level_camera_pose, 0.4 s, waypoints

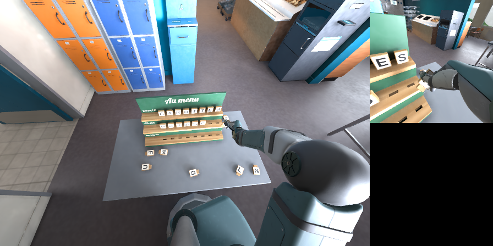R 265 679 402, -38 84 38, 76 5 65, 0, tips 53 61 111, 21 43 63, 4 51 120. Base. Head 70 58. Camera 828, 0 84 54, 100 0 0
R566670350462584538576505565000t500500500i500500500m500500500 B500500500 E500500

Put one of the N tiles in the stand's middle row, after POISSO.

R556666352483587545542465584000t494505499m500497499
